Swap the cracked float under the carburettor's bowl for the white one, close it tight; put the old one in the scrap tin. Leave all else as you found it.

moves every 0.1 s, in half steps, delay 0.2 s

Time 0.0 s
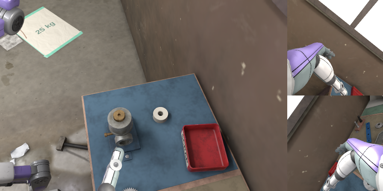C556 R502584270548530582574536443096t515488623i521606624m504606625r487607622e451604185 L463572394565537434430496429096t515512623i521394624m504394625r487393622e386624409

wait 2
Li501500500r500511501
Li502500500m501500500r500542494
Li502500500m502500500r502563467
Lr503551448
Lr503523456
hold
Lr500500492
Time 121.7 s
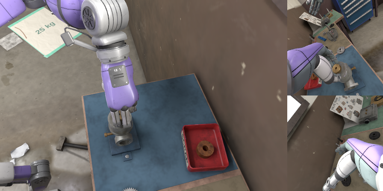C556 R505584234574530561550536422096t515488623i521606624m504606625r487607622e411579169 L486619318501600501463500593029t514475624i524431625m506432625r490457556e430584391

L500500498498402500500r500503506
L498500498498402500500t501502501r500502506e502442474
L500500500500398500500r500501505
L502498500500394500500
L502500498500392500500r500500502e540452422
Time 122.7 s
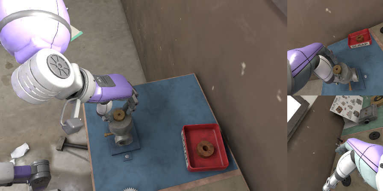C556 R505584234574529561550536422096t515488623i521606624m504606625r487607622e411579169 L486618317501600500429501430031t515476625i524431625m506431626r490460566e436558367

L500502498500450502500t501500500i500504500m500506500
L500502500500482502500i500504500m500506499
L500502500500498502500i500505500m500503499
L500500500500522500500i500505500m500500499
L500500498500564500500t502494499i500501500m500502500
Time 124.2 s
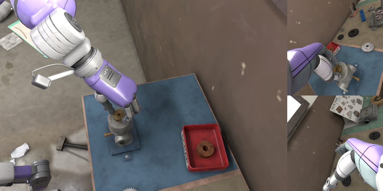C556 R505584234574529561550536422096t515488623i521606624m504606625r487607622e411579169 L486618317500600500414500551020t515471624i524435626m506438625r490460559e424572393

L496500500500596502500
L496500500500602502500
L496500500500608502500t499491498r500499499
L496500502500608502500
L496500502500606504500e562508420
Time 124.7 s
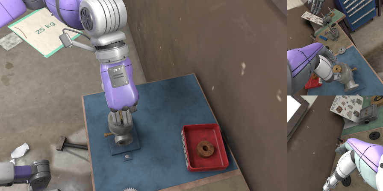C556 R505584234574529561550536422096t515488623i521606624m504606625r487607622e411579169 L486618317501600500488500599020t514471624i524435625m506437626r490458557e432587389

L498500502502608504500i499508498r500499499e558488408
L498500502502602502500t501493499i499506499m501506498
L498498502502566502500t501498500i500502500m500502500
Lt501500500i500499500m500499500r500501501
L498500504502504500500t500501500i500498500m499499500
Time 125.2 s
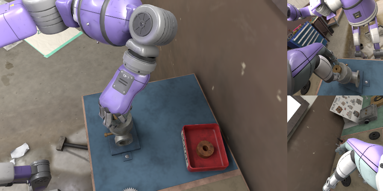C556 R505584234574529561550536422096t515488623i521606624m504606625r487607622e412580169 L486619317500600499565501576021t513472625i524436625m506437626r490457556e444587371

Lt500501499i500498499m500498499
Lt500502500i500497500m500498500
Lt501504500i500495500m500494500r500500501
Li500497500m501494499r500501505
Lt502502500i500498500r500501505
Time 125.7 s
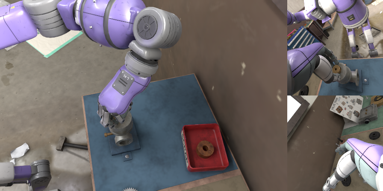C556 R505584234574529561550536422096t515488623i521606624m504606625r487607622e412579169 L486618317500600500568500573028t513475624i524432625m505433626r490458557e445587368

L500500498500498500500m501499500r500501506
L500500498500466500500r500501504e482498534
L500500500500424500500r500500503
L498500502500400500500r500500502e448498590
L498502502498394500500
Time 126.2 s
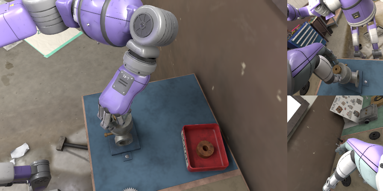C556 R505584234574529561550536422096t515488623i521606624m504606625r487607622e411578169 L486618317500600501547499588032t515477624i524430625m506429626r490460565e442587375

L500498500498392500500e438480578
L500498498498392500500
L498500498498396500500
L498498500498400498500e458448526
L500498500498404498500
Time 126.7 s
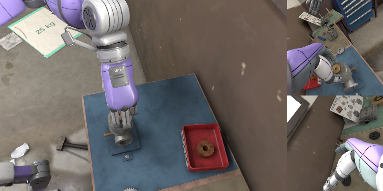C556 R505584234574529561550536422096t515488623i521606624m504606625r487607622e411579169 L486619317499600501462499593032t515477624i524430625m506429626r490460566e430583391

L500498498498404498500
L500500498498402500500e502442472
L500500498500398500500
L500500500500394500500
L502498500500392500500e540454422
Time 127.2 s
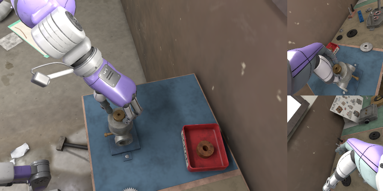C556 R505584234574529561550536422096t515488623i521606624m504606625r487607622e411579169 L486619317500600500404500529032t515477624i524430625m506429626r490460566e424569392

L502498500500392500500e550478418
L500500498500390500500
L500502498500392500500t500495500i500504500m500506500
L500500498502392500500
L498500498502412502500t500495500i500504500m500506500e530500426
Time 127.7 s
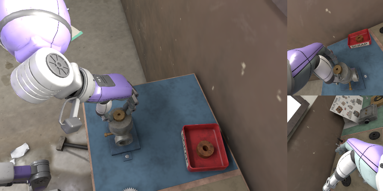C556 R505584234574529561550536422096t515488623i521606624m504606625r487607622e411579169 L486618317501600499429500429031t515476624i524431625m506430626r490460566e437560368

L498502498500450502500t501501500i500504500m500506500
Li500504500m500506500
Li500505500m500501499
L500500500500522502500t501497500i499500500m500502499
L500502498500564502500t501492498i499501499m500503498r500500499
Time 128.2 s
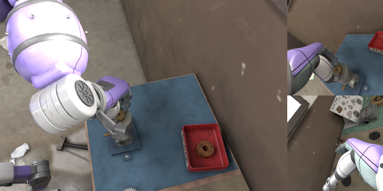C556 R505584234574529561550536422096t515488623i521606624m504606625r487607622e411579169 L486618317501600500463501407023t514476625i524437625m507438626r490460566e441560359

L500502500500594500500t501489498i499503499m500505499r500500497e468500576
L500500500500606500500t501491498i500505499m500505498
L500500500500604500500t500491498m499506498r500500497
L500500498498608500500t500490497i499506498r500500497e454532594
L498500498498608500500
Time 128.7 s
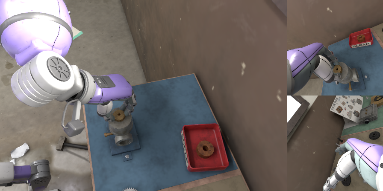C556 R505584234574529561550536422096t515488623i521606624m504606625r487607622e411579169 L486618317500600501408501460021t515473624i524436625m506438625r490460563e433563377

L498500500500606500500t500490498r500500497
L498500500500604502500m500507497e470546554
L498500500500600502500t500491498i499507498r500499497
L498500500498596502500
L498500500498596502500
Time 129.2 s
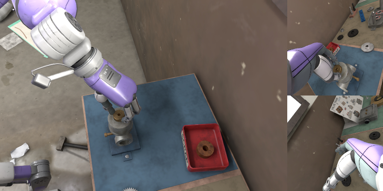C556 R505584234574529561550536422096t515488623i521606624m504606625r487607622e411579169 L486618317501600501415500552020t515471624i524435625m506438626r490459559e424574393

L496500500500598502500r500499498
L496500500500600502500e542540470
L496500500500606502500
L496500502500606502500
L496500502500608504500e562514420
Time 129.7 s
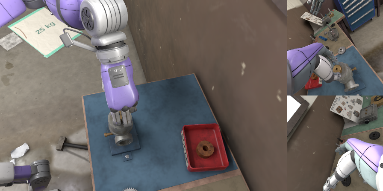C556 R505584234574529561550536422096t515488623i521606624m504606625r487607622e411579169 L486618317501600500488500599020t514471624i524436625m506438625r490458556e432586389

L496500502502608504500
L496500502502600502500t500494499i499505499m500506498r500499500
L496500502502566502500t500498499i500502499m500502499e532492436
Re498496500 L498498504502528502500t501500500i500499500m500499500r500501500
L498500504502506502500t501500500i500498500m500498500r500501500
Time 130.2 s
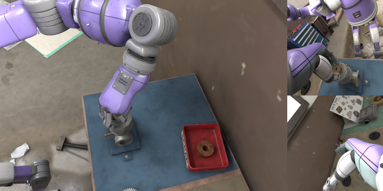C556 R505584234574529561550536422096t515488623i521606624m504606625r487607622e412579169 L486619317500600499568501574021t513472624i524436625m506437626r490457556e445588369

L498500502502490502500t501501500i500497500m500498500
L498502502502452502500t501502500i500497500m500498500
L498500502500416500500t501505500i500496500m500494500r500500502
L498500502500396500500t501504500m501494499r500501505e448500590
L498500500498392500500t501502500i500498500r500501505
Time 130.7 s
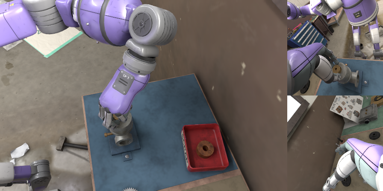C556 R505584234574529561550536422096t515488623i521606624m504606625r487607622e411579169 L486619317500600500544500590028t514475624i524432625m505432626r490458556e441588376

L498500498498390500500m501499500r500501506e440478574
L498498498498392500500r500501505
L498498498498396500500m500501500r500501504
L498498498498402500500e462446522
L500500498498402500500r500500501
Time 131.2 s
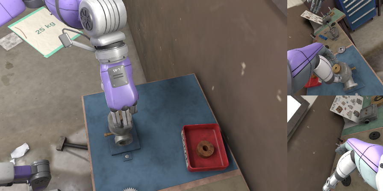C556 R505584234574529561550536422096t515488623i521606624m504606625r487607622e411579169 L486619318500600501452499587033t515477624i524430625m507429625r490460565e427582393

L500500498498404500500
L500500498498400500500
L500498500500398500500r500500501e520444452
L500500500500394498500
L502500498500392498500
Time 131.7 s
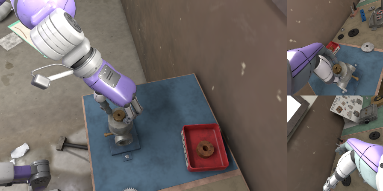C556 R505584234574529561550536422096t515488623i521606624m504606625r487607622e411579169 L486619317500600500401500516033t515477624i524430625m506429625r490460566e426567389

L502500498500390500500e544460410
L500500500500394502500
L500498500502394500500
L500500500502394500500e538494408
L498500498502418502500t500496500i500505500m500505500
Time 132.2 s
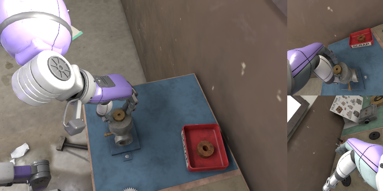C556 R505584234574529561550536422096t515488623i521606624m504606625r487607622e411579169 L486619317501600499424500435033t515477624i524430625m506429625r490460566e434559371

L498500498500460502500
Lt500496500i500505500m500505500
Lt500499500i500505500m500505500
Lt500501500i500505500m500505500
Li500505500m500505500
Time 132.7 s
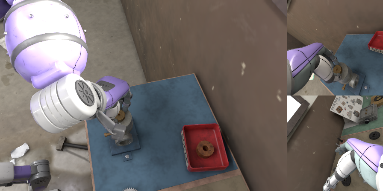C556 R505584234574529561550536422096t515488623i521606624m504606625r487607622e411579169 L486619317500600500462500407024t515474624i524435625m506435625r490460566e440559358

Li500500499m500505500
L500500498500526500500t500495499i499502499m500501499r500500499
L500500498500568500500t500490498i499504499m500501499r500499498
L500500498500598500500t500489498i499506499m500503498r500500497e466498578
L500500500500606500500t500492498r500500497
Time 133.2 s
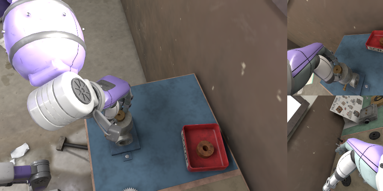C556 R505584234574529561550536422096t515488623i521606624m504606625r487607622e411579169 L486619317500600500442500418022t515474624i524436625m506438625r490460565e438559363

L500500500500606500500t500492498i499507498r500500497e458522592
L498500500498608500500t500491498m499505498r500500497
L498500500498608500500t500490498i499508498r500500497e456542584
L498500500500606502500r500500497
L498500500500604502500t500491498r500499497
